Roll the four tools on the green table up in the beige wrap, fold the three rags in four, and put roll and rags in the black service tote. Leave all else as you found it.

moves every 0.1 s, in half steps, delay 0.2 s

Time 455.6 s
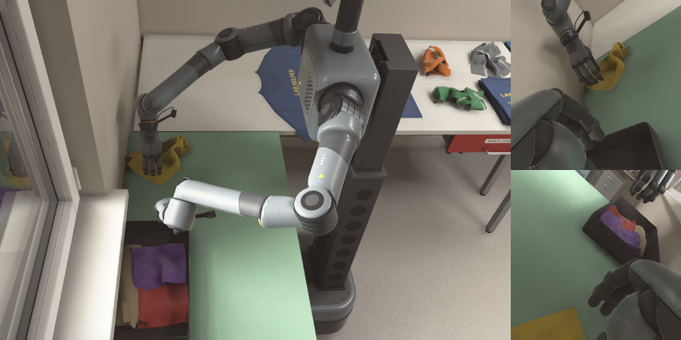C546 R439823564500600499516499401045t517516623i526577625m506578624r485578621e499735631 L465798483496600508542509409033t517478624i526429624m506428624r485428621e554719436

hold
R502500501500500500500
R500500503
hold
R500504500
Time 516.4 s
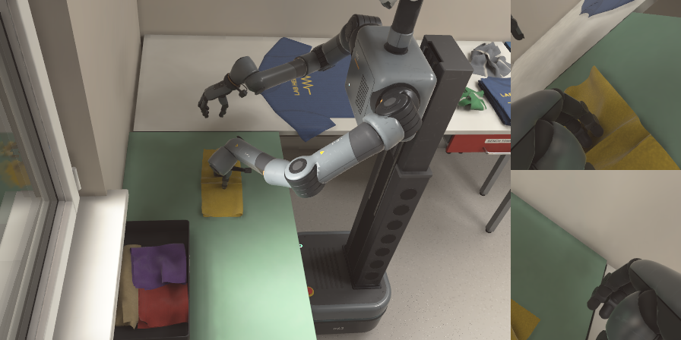C546 R486801616500600500400500500037t517520623i526573625m506573624r485573621e587762662 L500833563500600500505500400045t516485623i526422625m506425624r485427621e554742484

Lt500495500i500505500m500504500r500505500
Li500505500m500505500r500505500
Lt500495500m500505500r500505500
Lt501495500i500505500m500505500r500505500
Lt501495500i500504500m500505500r500505500
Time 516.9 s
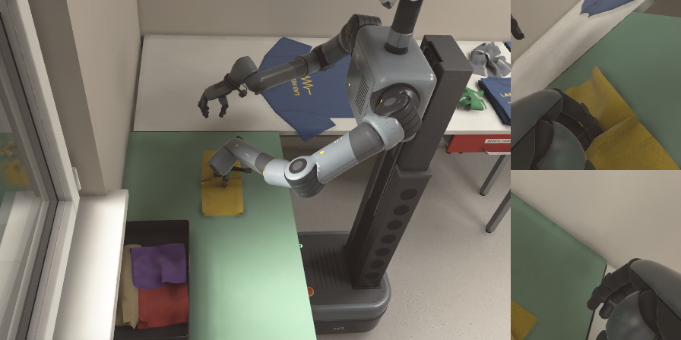C546 R486801616500600500400500500037t517520623i526573625m506573624r485573621e587762662 L500833562500600500505500400033t516479624i526428625m506432624r486436621e554742484

L501508498t500495500i500504500m500505500r500505500
Lt500495500i500504500m500505500r500505500
Lt500495500i500504500m500505500r500505500
Lt500494500i500504500m500505500r500505500
Lt500494500i500504500m500505500r500505500
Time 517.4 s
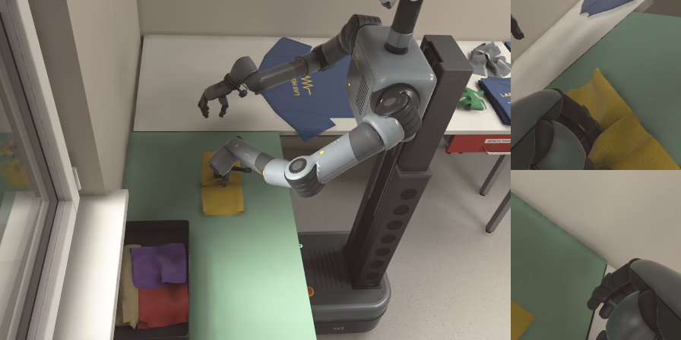C546 R486801616500600500400500500037t517520623i526573625m506573624r485573621e587762662 L500833562500600500505500400021t516474624i525434624m506440625r487443621e554742484

L503506497t500494500i500504500m500505500r500505500
Lt501494500i500504500m500505500r500505500
L501508498t501494500i500504500m500505500
Lt501493500i500505500m500506500
Lt500498499i500505500
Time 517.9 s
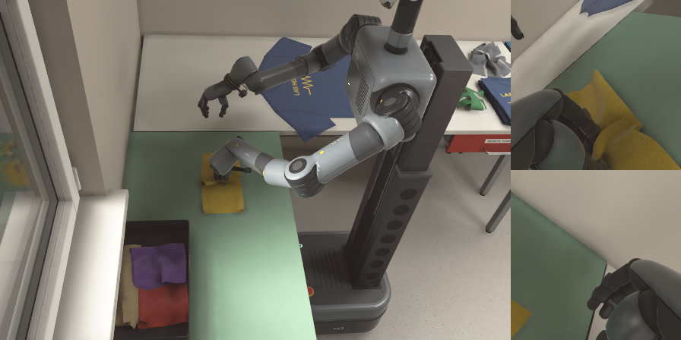C546 R486801616500600500400500500037t517520623i526573625m506573624r485573621e587762662 L500833562500600500505500400008t516467624i525440625m506447625r487451621e554742484

Li500505500m500501499
Li500505500
Li499506499
L503506497i499506499
Lt501492498i500504498m500502499
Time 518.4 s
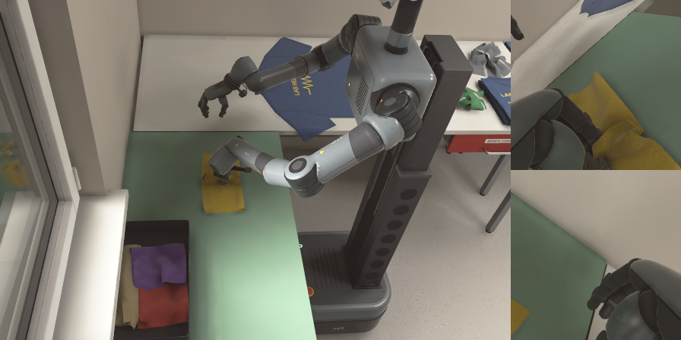C546 R486801616500600500400500500037t517520623i526573625m506573624r485573621e587762662 L500833563500600500505500400003t516467624i524446625m506449625r487453621e554742484

L503508497t503481494i499509496m500506497
Lt504470488i499515493m500509496
L501508498t505468486i499517492m500509495
hold
Lt505469486m500509495
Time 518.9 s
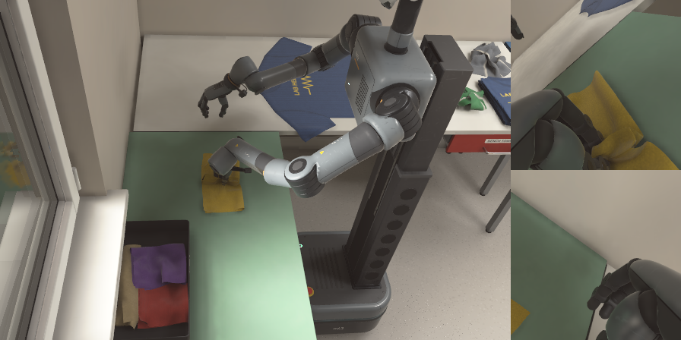C546 R486801616500600500400500500037t517520623i526573625m506573624r485573621e587762662 L500833562500600500505500400000t516465623i524450624m506450624r487453621e554742484

hold
Lt505469486
hold
hold
hold
L503506500
hold
L501508498
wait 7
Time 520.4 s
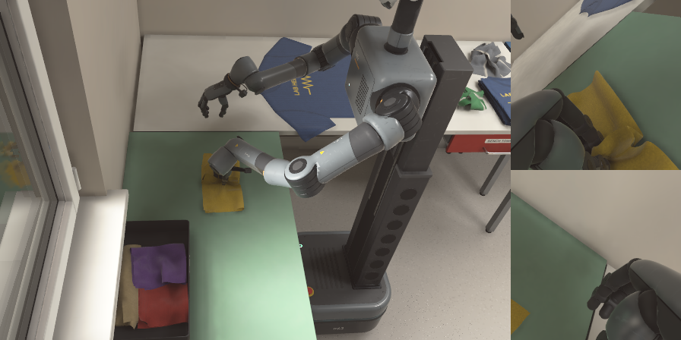C546 R486801616500600500400500500037t517520623i526573625m506573624r485573621e587762662 L500833562500600500505500400000t516465623i524449624m506450624r487453621e554742484

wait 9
L500496500
L503490500
L502480501t505469486i499517492
L503470500
L501464498
L503466500i499518492
L500468500500502500500
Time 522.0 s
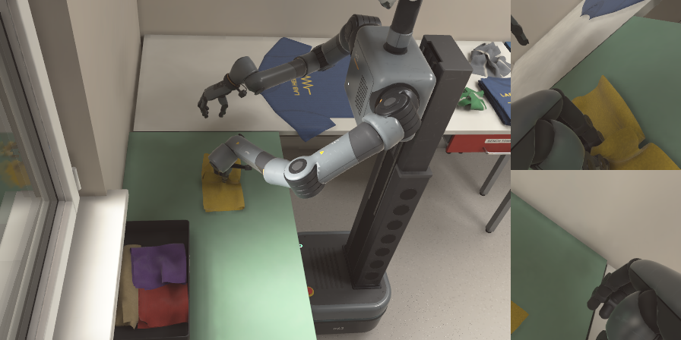C546 R486801616500600500400500500037t517520623i526573625m506573624r485573621e587762662 L500830562500600500505500400000t516464623i524449625m506450624r487453621e554740482

L500468500t505469486m500510496
L500466500
L502464501m500510495
L502466501t505468486i498519492
L500468500497500500500e491472492
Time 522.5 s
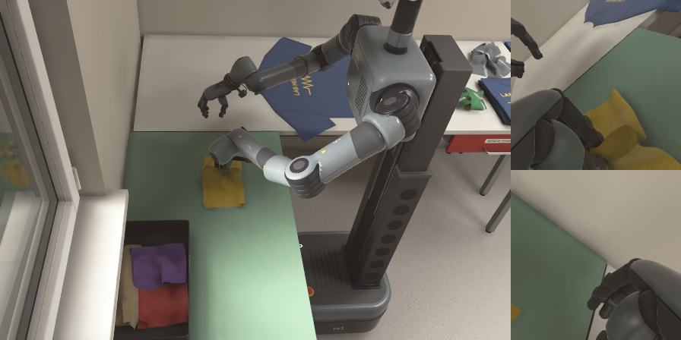C546 R486801616500600500400500500037t517520623i526573625m506573624r485573621e587762662 L500821562500600500504500400000t516464623i524449625m506451625r487453621e553735478

L500468500496500499500m500510495e488470495
L500466500494500498500t505467485i498519491m500511495e494478495
L500466500494500501500
L500466500494500501500
L500466500496500499500t505466485
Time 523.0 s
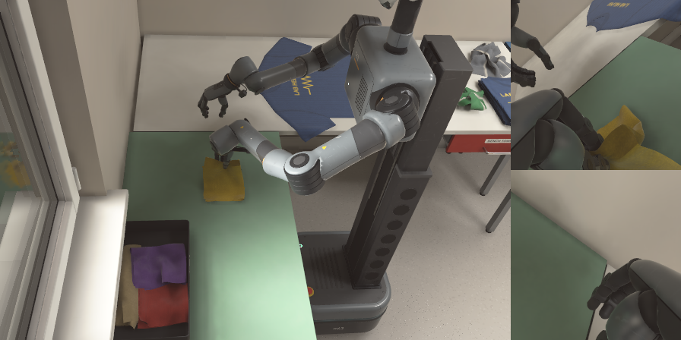C546 R486801616500600500400500500037t517520623i526573625m506573624r485573621e587762662 L501812562500600497504497400000t516464624i524450625m506451625r487453621e551729476

L500466500496500499500
L500468500494500501500
L500466500494500501500
L500466500496500499500
L500466500496500499500
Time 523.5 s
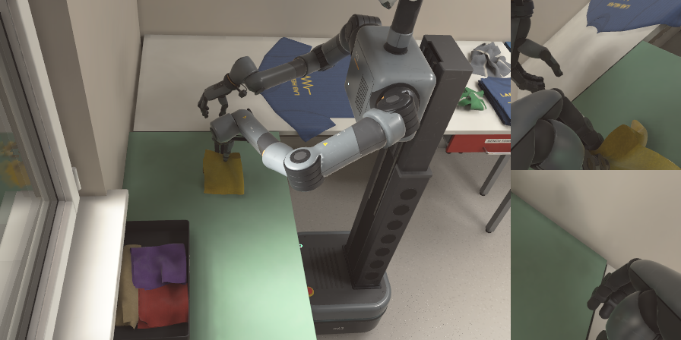C546 R486801616500600500400500500037t517520623i526573625m506573624r485573621e587762662 L500802562500600492504492400000t516464624i524450625m506451625r487453621e550724474

L502468501494500498500
L500468500494500501500
L500474500496500499500
L500484500e496484502
L500492500
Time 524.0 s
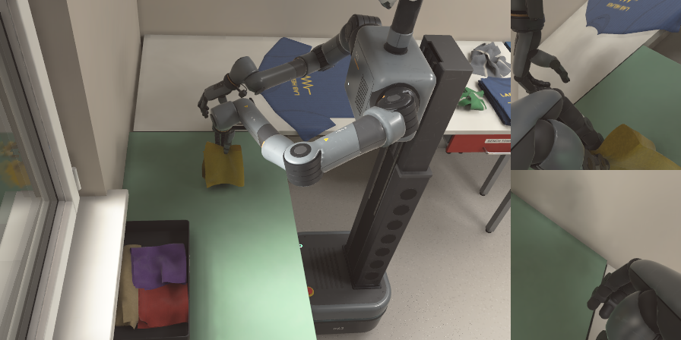C546 R486801616500600500400500500037t517520623i526573625m506573624r485573621e587762662 L500793562501599488504488401000t516464624i524450625m506451625r487453621e549719474

L500498500499500502500
hold
hold
hold
hold
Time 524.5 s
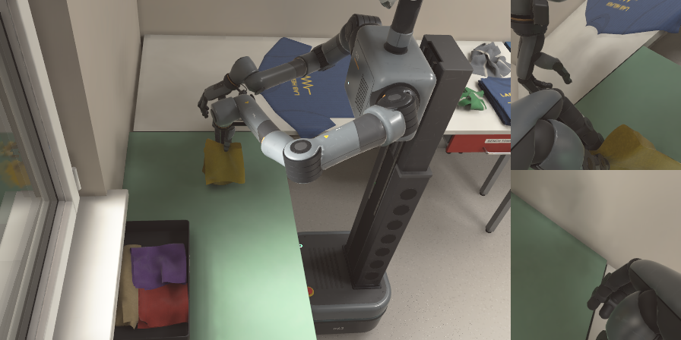C546 R486801616500600500400500500037t517520623i526573625m506573624r485573621e587762662 L500790562501599486505486401000t516464624i524450625m506451625r487453621e548717474

hold
hold
hold
L500490484
L500480469
L498470452497498500500
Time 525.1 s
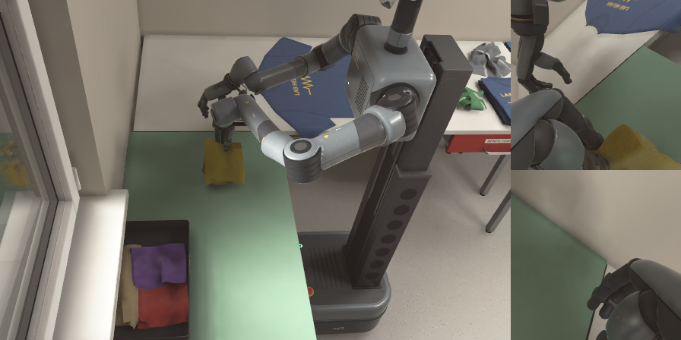C546 R486801616500600500400500500037t517520623i526573625m506573624r485573621e587762662 L500790562501599486504486401000t516464624i524450625m506451625r487453621e548717474

L500464440496498499500
L496460435496498499500
L496462435496498499500
L498470433496498499500
L499480429496498499500e524472468
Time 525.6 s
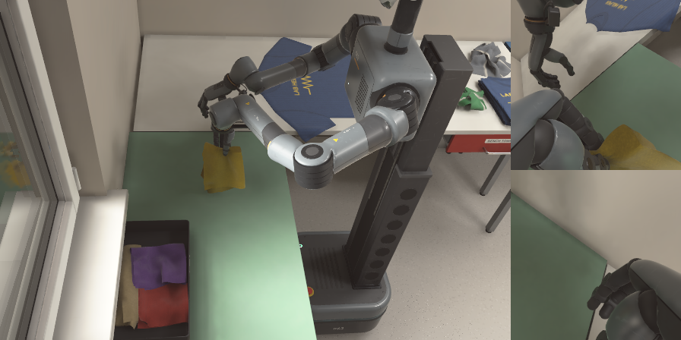C546 R486801616500600500400500500037t517520623i526573625m506573624r485573621e587762662 L500781547501599483506483402000t516464624i524450625m506451625r487453621e553712465

Re500502500 L500486428496500499500e527478467
L498488426496500499500e531488468
L500492425496500499500e530484470
Re500504500 L500496425
L498492426496498499500
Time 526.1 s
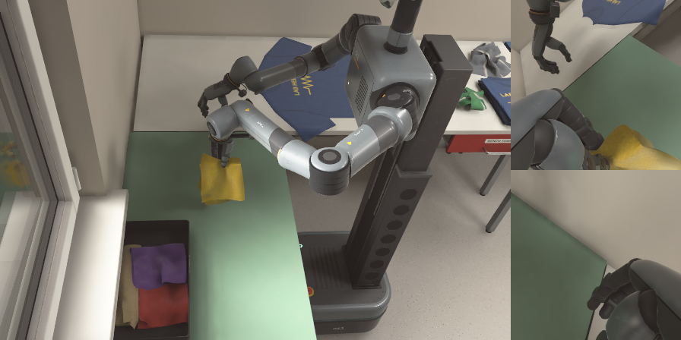C546 R486801616500600500400500500037t517520623i526573625m506573624r485573621e587762662 L499777527501598480507480402000t516464624i524450625m506451625r487453621e561706456

L495490427
L500496425496500499500
L500494425
L500492425496500499500
L498492426
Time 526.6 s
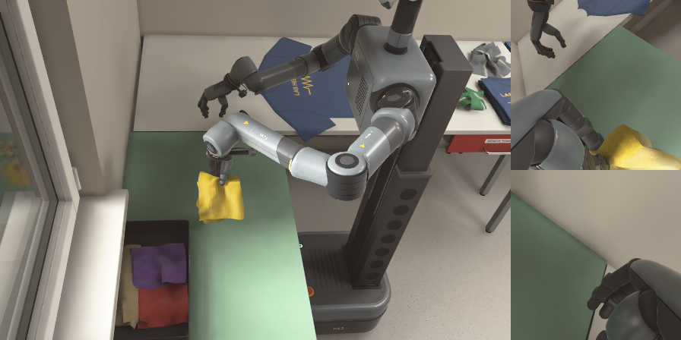C546 R486801616500600500400500500037t517520623i526573625m506573624r485573621e587762662 L499775507502597477507477403000t516464624i524450625m506451625r487453621e569703449

L498492426496498499500
L498492426
L498492426497500500500
L500494425496500499500
L500496425
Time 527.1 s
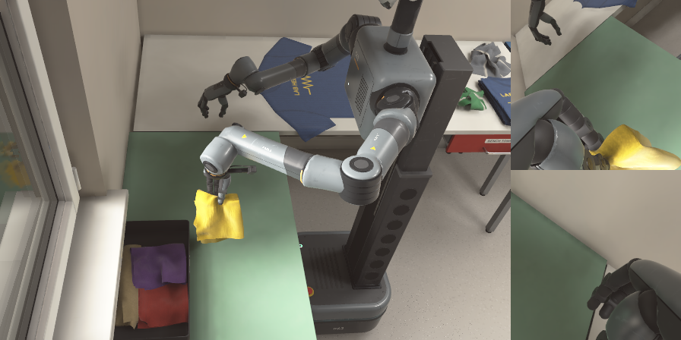C546 R486801616500600500400500500037t517520623i526573625m506573624r485573621e587762662 L499773487502597474508474404000t516464624i524450625m506451625r487453621e576701445

L500498425497500500500e516492493
L502500424496500499500e515492494
L504500426496500499500e511492496
L504500426
L503500427497500500500
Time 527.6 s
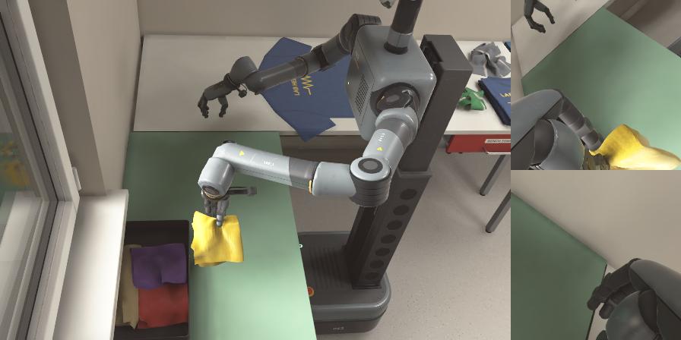C546 R486801616500600500400500500037t517520623i526573625m506573624r485573621e587762662 L499772468502596472508472404000t516464624i524450625m506451625r487453621e581699443

L503500427496500499500
L502500424496500499500
L502500424
L501500426496500502500
L501500426494500501500
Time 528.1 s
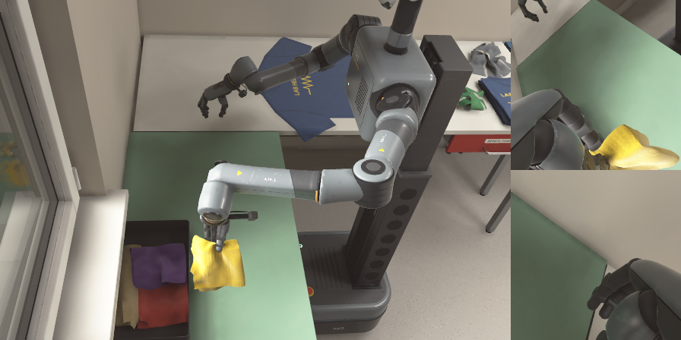C546 R486801616500600500400500500037t517520623i526573625m506573624r485573621e587762662 L500772445503595469508469405000t516464624i524450625m506451625r487453621e582699442

L503500430
L503500446
L502500463497500500500
L501498483
L500498497
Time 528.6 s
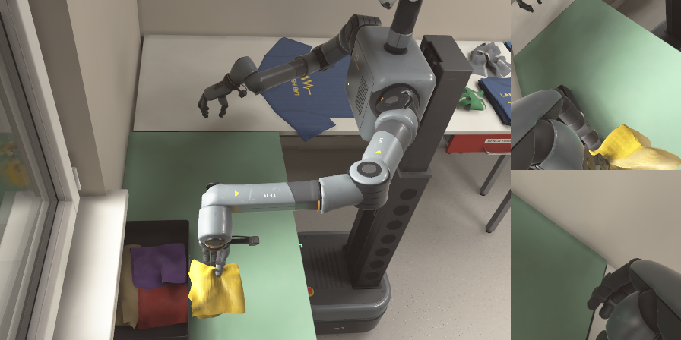C546 R486801616500600500400500500037t517520623i526573625m506573624r485573621e587762662 L501773428503594467508467406000t516464624i524450625m506451625r487453621e581702443

hold
hold
L500500500
hold
hold
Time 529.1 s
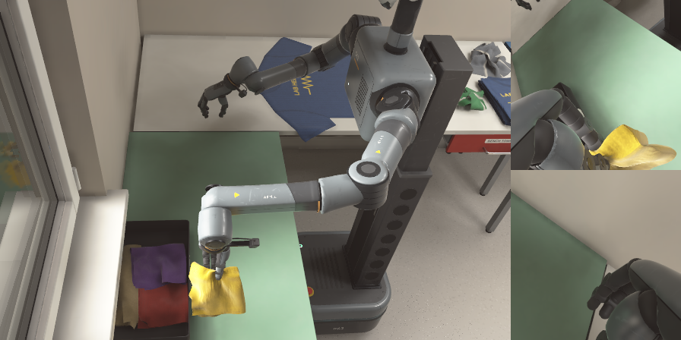C546 R486801616500600500400500500037t517520623i526573625m506573624r485573621e587762662 L501772427502594466508466406000t516464624i524450625m506451625r487453621e580702443

hold
hold
hold
hold
hold
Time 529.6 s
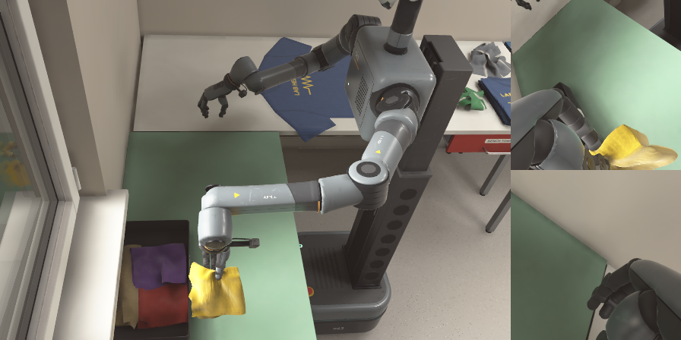C546 R486801616500600500400500500037t517520623i526573625m506573624r485573621e587762662 L501772426502594466508466406000t516464624i524450625m506451625r487453621e580702443

B504500500
B514500500
B529500500
B542500500
B551500500
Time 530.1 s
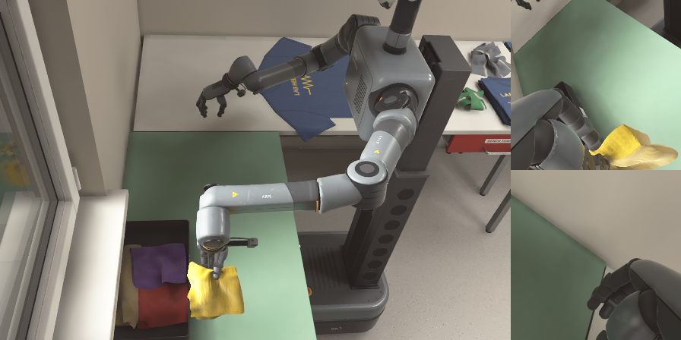C546 R483800615500600500400500500037t517520623i526573625m506573624r485573621e585762662 L498772426502594466508466406000t516464624i524450625m506451625r487453621e578702443

B555500500
B555500500
B548500501
B538500501
B524500500
